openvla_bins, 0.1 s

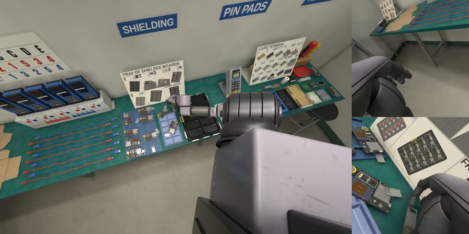R -27 -84 1004, 0 41 91, -68 -67 30, 20, tips 15 22 109, 23 70 110, 5 44 65, -12 42 58, -27 38 53. L -222 631 490, 0 41 91, 97 22 -10, 96, tips 15 12 123, 26 -105 124, 5 -106 125, -16 -106 122, -40 -102 103. Base. Head -76 66. Camera 900, 0 -41 -91

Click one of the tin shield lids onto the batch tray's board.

130 126 126 128 126 123 13 128 128 128 128 128 128 128 128 128 128 128 128 128 128 128 128 128 128 128 128 128 255 128 128 128 128 128 128 128 128 128 128 128 128 128 128 128 128 128 128 128 128
